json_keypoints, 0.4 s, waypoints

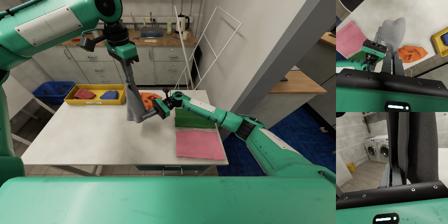R 461 119 1062, -54 84 -2, 84 54 0, 3. L 503 147 1261, 0 0 -100, 70 72 0, 4. Base. Head 0 52. Camera 132 1 1517, 62 0 -79, 0 -100 0
{"right": {"points": [526.2, 18.4, 1065.0, 451.3, 112.8, 1062.5, 470.5, 125.3, 1062.4]}, "left": {"points": [503.9, 147.5, 1380.7, 511.9, 156.2, 1260.7, 495.0, 138.8, 1260.8]}, "base": [0.0, 0.0, 0.000], "head": [-0.001, 0.901]}

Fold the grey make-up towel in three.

{"right": {"points": [517.7, 4.9, 1083.9, 451.7, 104.0, 1065.7, 469.2, 113.6, 1065.5]}, "left": {"points": [501.2, 155.6, 1375.9, 505.8, 164.8, 1256.0, 495.3, 147.8, 1255.9]}, "base": [0.0, -0.2, 0.000], "head": [0.000, 0.901]}
